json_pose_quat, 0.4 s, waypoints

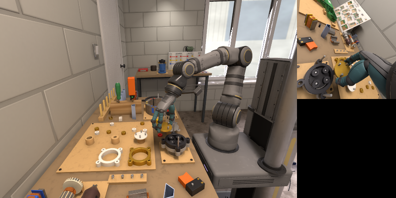R 359 134 113, 1 0 -100, 80 60 1, 51, tips 13 10 105, 19 75 108, 5 72 106. Base. Camera 418 614 383, -1 -94 -33, -100 2 -3
{"arm": {"position": [0.359, 0.134, 0.113], "rotation": [0.004, 0.448, 0.894, 0.002], "gripper": 0.051, "thumb": [0.013, 0.010, 0.105], "index": [0.019, 0.075, 0.108], "middle": [0.005, 0.072, 0.106]}, "base": [0.000, 0.000, 0.000]}

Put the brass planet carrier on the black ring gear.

{"arm": {"position": [0.318, 0.142, 0.094], "rotation": [-0.002, 0.387, 0.922, -0.001], "gripper": 0.036, "thumb": [0.013, 0.021, 0.104], "index": [0.020, 0.078, 0.107], "middle": [0.005, 0.062, 0.104]}}
